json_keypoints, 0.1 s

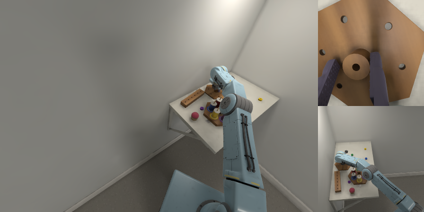R 828 111 31, 33 -27 -90, -65 -76 -1, 44. Base. Camera 10 218 656, 59 28 -76, 43 -90 0
{"arm": {"points": [788.6, 142.8, 139.5, 849.1, 134.9, 31.3, 807.4, 86.2, 30.5]}, "base": [0.0, 0.0, 0.000]}

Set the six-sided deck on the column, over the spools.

{"arm": {"points": [788.5, 142.8, 139.4, 836.0, 119.9, 30.9, 820.3, 101.6, 30.6]}}
